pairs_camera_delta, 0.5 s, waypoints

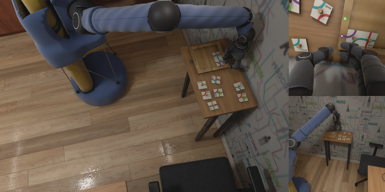R 507 -193 1314, 5 40 92, -28 -87 40, 16, tips 0 -20 177, 15 19 178, -15 19 178. Base. Camera 1994, -5 -40 -91

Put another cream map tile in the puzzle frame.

position x=+55 y=+106 z=-44 rotation rx=-0.7 ry=-1.7 rz=-5.1 grip=+1 thumb thumb_x=+0 thumb_y=+0 thumb_z=+0 index index_x=+0 index_y=+0 index_z=+0 middle middle_x=+0 middle_y=+0 middle_z=+0 | base forward=+0 left=+0 turn_left=+0.0
